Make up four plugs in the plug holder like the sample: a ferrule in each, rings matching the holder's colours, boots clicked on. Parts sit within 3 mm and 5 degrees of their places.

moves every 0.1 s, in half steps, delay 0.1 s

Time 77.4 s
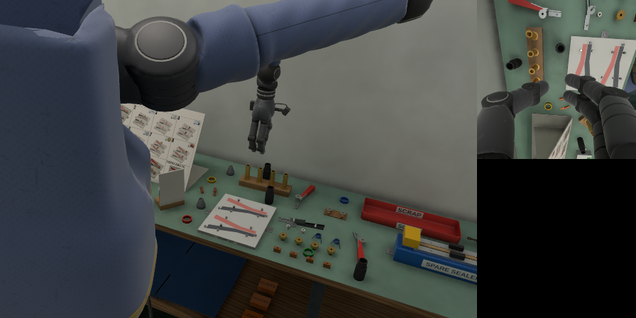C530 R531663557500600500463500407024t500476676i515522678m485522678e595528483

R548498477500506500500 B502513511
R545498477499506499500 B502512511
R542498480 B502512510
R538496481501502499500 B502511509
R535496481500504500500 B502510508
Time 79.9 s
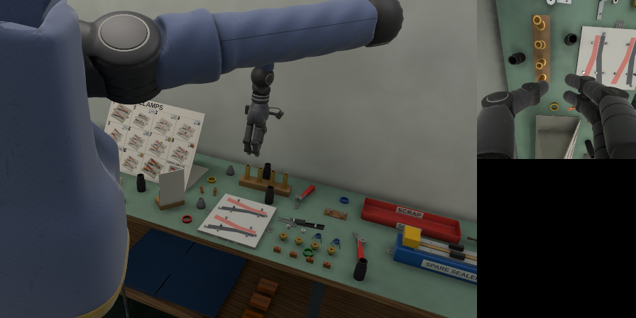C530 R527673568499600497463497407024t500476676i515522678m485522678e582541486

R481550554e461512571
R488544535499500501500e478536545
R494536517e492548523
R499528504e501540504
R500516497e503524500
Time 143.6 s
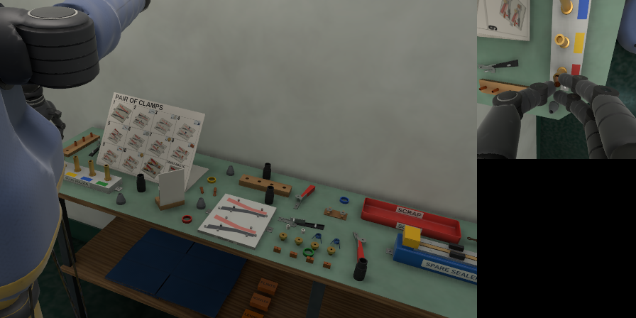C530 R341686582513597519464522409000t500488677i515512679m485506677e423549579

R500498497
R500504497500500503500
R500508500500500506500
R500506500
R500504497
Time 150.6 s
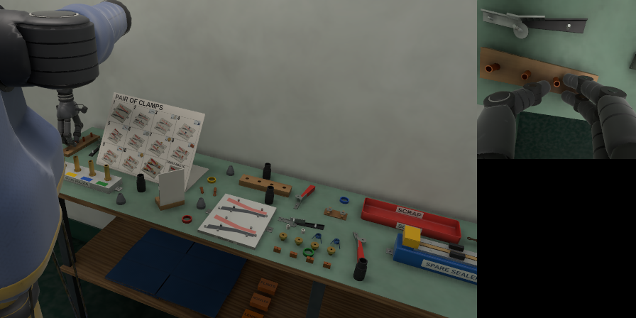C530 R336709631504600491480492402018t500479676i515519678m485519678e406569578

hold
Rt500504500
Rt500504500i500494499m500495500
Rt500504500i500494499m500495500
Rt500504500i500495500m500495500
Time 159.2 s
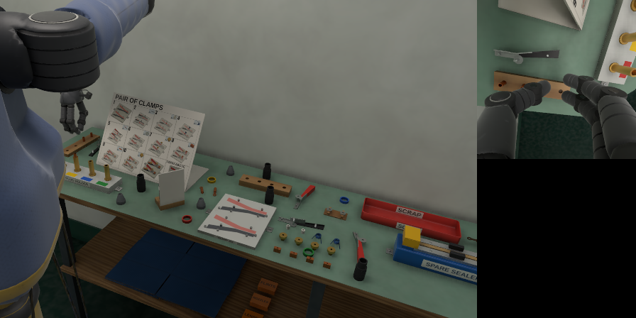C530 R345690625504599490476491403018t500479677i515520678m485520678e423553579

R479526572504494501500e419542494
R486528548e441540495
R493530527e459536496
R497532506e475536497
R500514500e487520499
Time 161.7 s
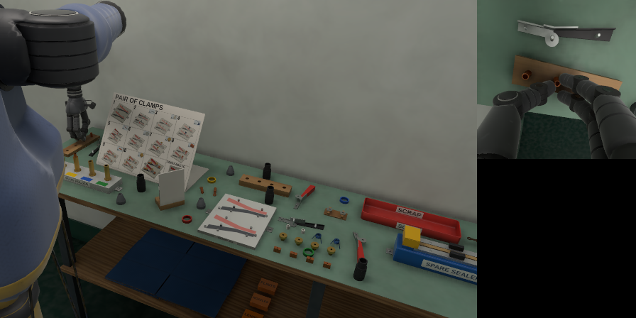C530 R340709643504600492480493402003t500487677i515513679m485512678e402570577

Rm500496500
Rt500504498i500497499m500500499
Rt500506498i500495499m500499499
Rt500506498
R500486497
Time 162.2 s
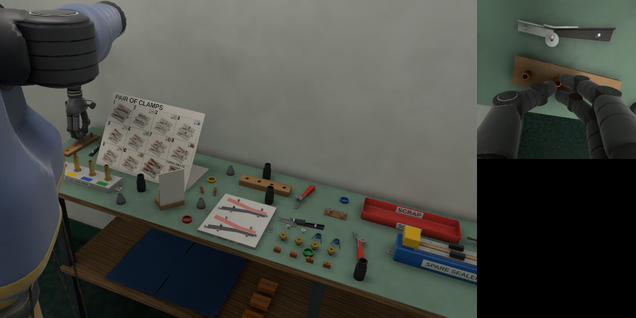C530 R340709643504600492480493402000t500489676i515514678m485508677e402570577

R500476497i500494498
R500470497m500499500
R499472496
R497482497499500499500
hold
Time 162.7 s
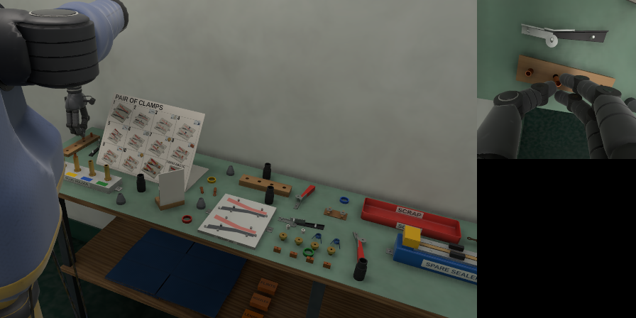C530 R340703643504600492480493402000t500490676i515514679m485508677e404566578

R499498496
hold
R501494496
R504482484
R511468469503500500500
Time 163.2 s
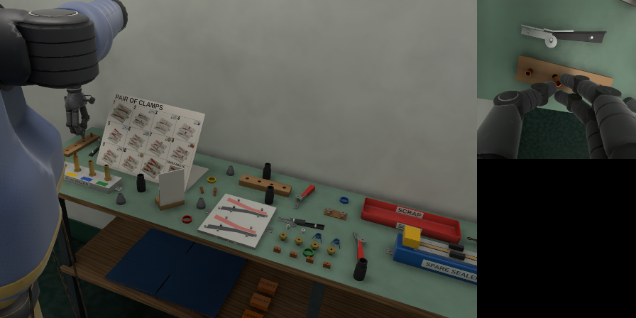C530 R341703642505599491480492402000t500489676i515514679m485507677e403566578

R524460442504502499500
R535456416507506499500
R543458396508508497500
R547458387510508496500e596456496
R547460384511508494500e583456492
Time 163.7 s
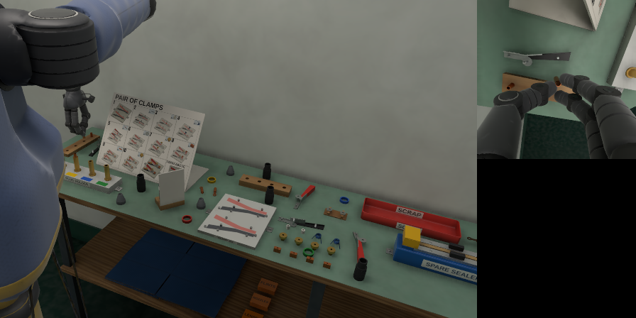C530 R349692623506600498476500403000t500489676i515514679m485507677e426555579

R546458382511510494500e568462491
R546460382511510494500e561468490
R547460381513510493500e549470490
R547464381510510493500e537476491
R546468388508508494500t500503499i500493497e528476491
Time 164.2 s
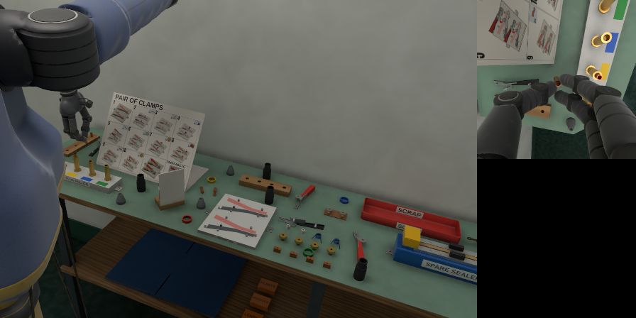C530 R363682592511599511468514406000t500489676i515514679m485507677e446544576

R540480402507506493500
R535494416506506494500
R524510439
R515526462500502497500
R507532479
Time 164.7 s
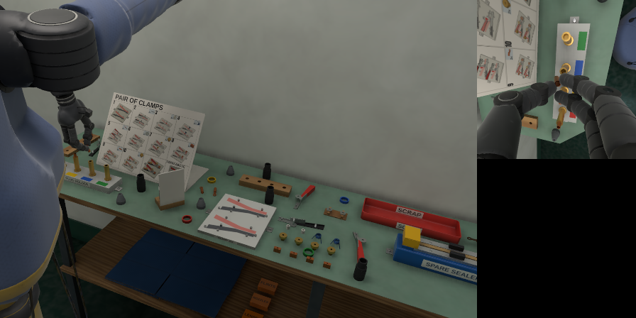C530 R372680571514598517464521409000t500489677i515513678m485507677e451541575

R501530490
R499518499499500499500
hold
hold
R499496496
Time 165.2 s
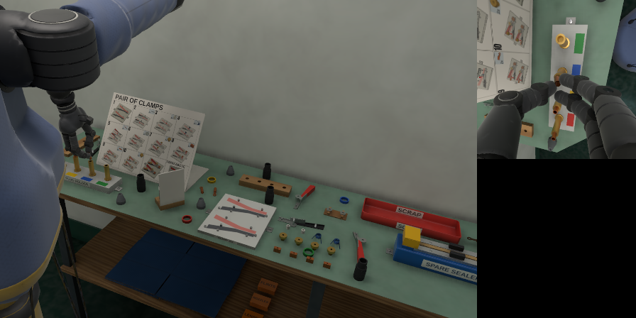C530 R373686570515598516464520409000t500489677i515513678m485507677e449546576

R499498496501500501500
R499504496507498504500
R501508496511498506500
R501508496507498504500
R499504496
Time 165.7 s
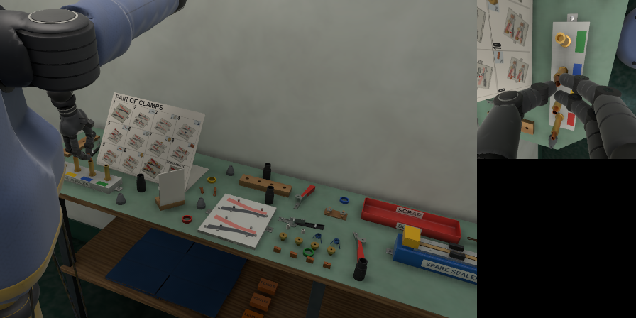C530 R373687569512597521464524410000t500489677i515513678m485507677e451547575

R497502497
hold
R496500496
R499500496
R500502500490500504500e532502493
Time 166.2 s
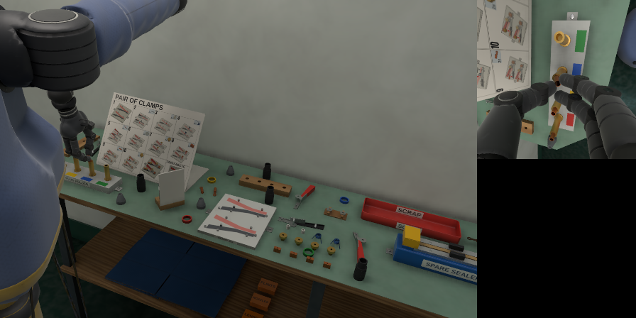C530 R373688569511597521465524410000t500489677i515513678m485507677e451548575

R503500506480500509500
R504500510472500512500
R504500510470500513500
R501498507480500509500
hold
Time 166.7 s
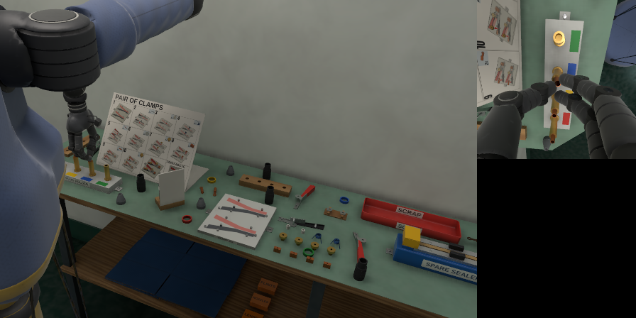C530 R374689571503600501463502407000t500489677i515513678m485507677e464549572

hold
hold
R500508500492500503500
R501518504484500507500
R501514504
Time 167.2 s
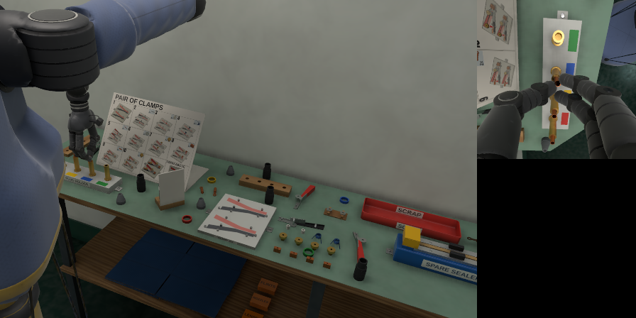C530 R374691571502600496464497407000t500489677i515513678m485507677e466551572

hold
R497498497500500500500
R497498497
Rt500503499i500495499
Rt500501500i500498500
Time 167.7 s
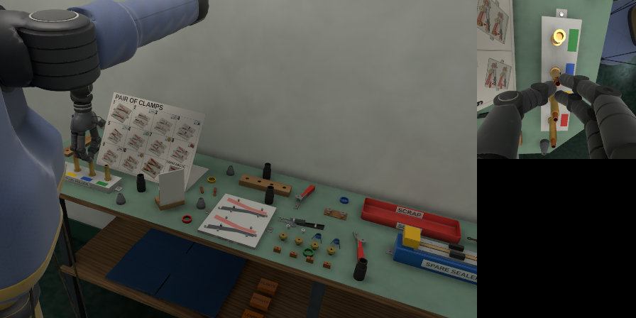C530 R374692572500600493464493407000t500489677i515513678m485507677e468553571

Rt500499500i500501500m500501500
Rt500498500i500502500m500503500
Rt500496500i500503499m500504500
Rt500496500i500503500m500504500
Rt500496500m500504500
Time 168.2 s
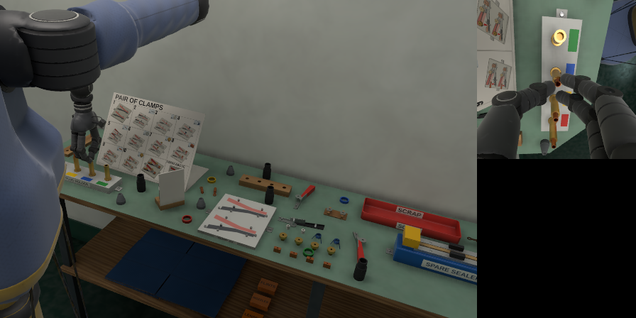C530 R374692572500600493464493407004t500486677i515516678m485510677e468553571

Ri500499500m500504501
hold
hold
R499476499t500496500i500503500m500505501
R497456500i500504500m500505500e503472497
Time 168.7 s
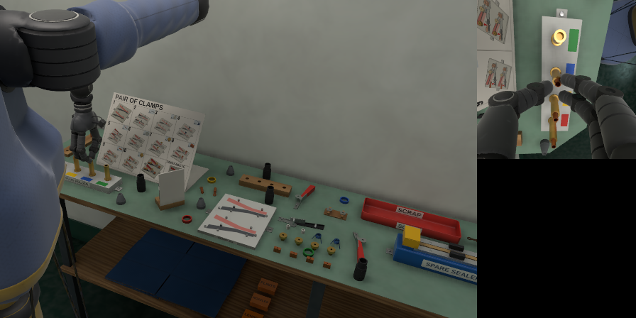C530 R374692572500600493464493407009t500483677i515515678m485514678e468553571

R493452513
R487460527
R478474554499498499500
R470484582499496499500
R463500604499494499500e444498517
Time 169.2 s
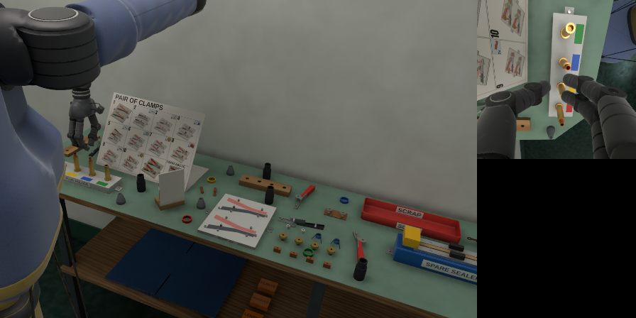C530 R371682581500600492465493407017t500479677i515519678m485519678e466546571

R458510616501492499500e427502520
R457514621501492499500e421510520
R458516619501492499500e414516519
R457518618501490499500
R457518618503490497500
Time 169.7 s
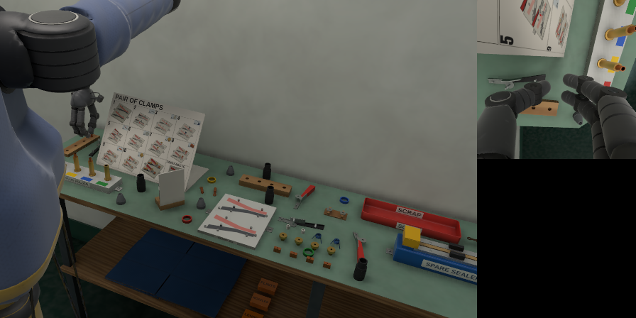C530 R360686613502599490471491405018t500479677i515519678m485519678e446547576

R457518621503492497500
R457520618504492499500e380538508
R461520611504492499500e374542502
R467520596504494499500e376548495
R471524575504496499500
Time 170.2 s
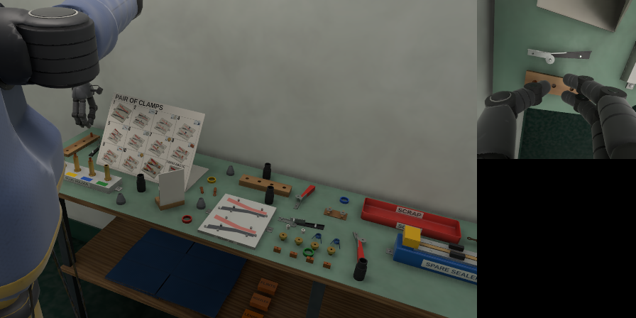C530 R349692644504599490479491403018t500479677i515519678m485519678e416555579

R481522554
R489530528e439562488
R497530509e466560492
R501520499
hold
